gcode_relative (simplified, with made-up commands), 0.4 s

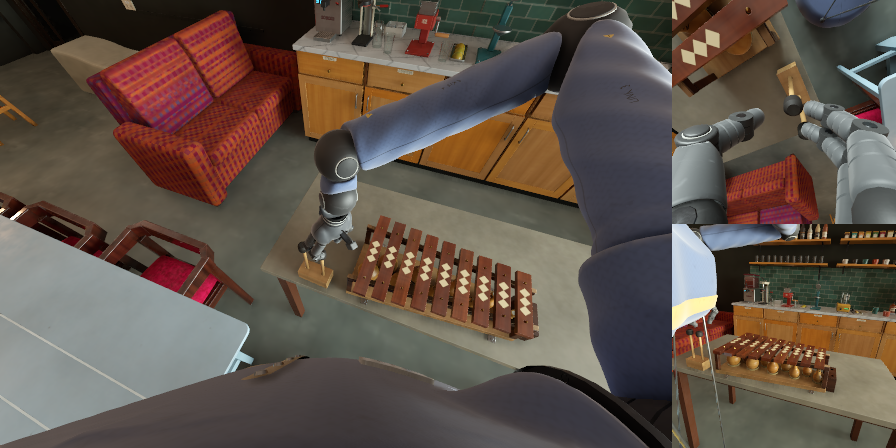R 510 47 275, 14 12 -98, -64 77 0, 47, tips 0 -36 177, 15 34 178, -15 34 178. Base. Camera 130 1 925, 57 3 -82, 5 -100 0

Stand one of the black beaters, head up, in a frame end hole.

G91 G1 X2.6 Y15.8 Z-19.0 A0.1 B0.1 C1.0 S47.5
